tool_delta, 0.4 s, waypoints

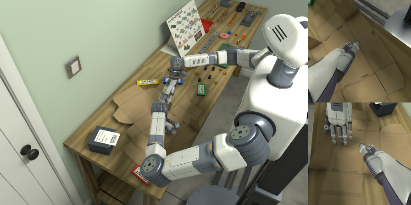R 144 1037 986, 45 88 -19, -83 32 -47, 30, tips 55 104 74, 27 143 96, 4 153 102, -18 144 98, -40 123 85. L 56 1084 757, -30 89 -33, -60 -45 -66, 18, tips 55 -104 74, 27 -144 96, -1 -130 121, -18 -145 98, -40 -121 88. Base. Camera 1136, 1 73 68, 100 -2 0

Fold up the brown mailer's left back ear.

R544487538519462485501t500500500m500500500r500500500l500499500 L494607522494500501509t500500500i500500500m505482486r499501499l499498497 B500500500
